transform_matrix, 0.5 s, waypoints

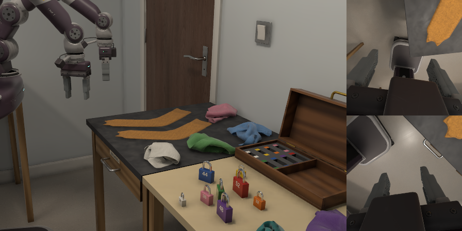R 374 -132 978, 1 0 -100, 93 -36 0, 59. L 480 105 998, 0 0 -100, 0 -100 0, 94. Base. Camera 461 -1558 1363, 18 93 -31, 98 -18 2
right matrix: 0.362 0.932 0.005 0.374 0.932 -0.362 0.000 -0.132 0.002 0.005 -1.000 0.978; gripper: 0.059
left matrix: 1.000 0.000 -0.002 0.480 0.000 -1.000 0.001 0.105 -0.002 -0.001 -1.000 0.998; gripper: 0.094
base: 0.000 0.000 0.000

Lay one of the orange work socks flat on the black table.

right matrix: 0.156 0.988 0.012 0.382 0.988 -0.156 0.004 -0.109 0.006 0.011 -1.000 0.974; gripper: 0.055
left matrix: 1.000 0.000 -0.002 0.480 0.000 -1.000 0.001 0.104 -0.002 -0.001 -1.000 0.997
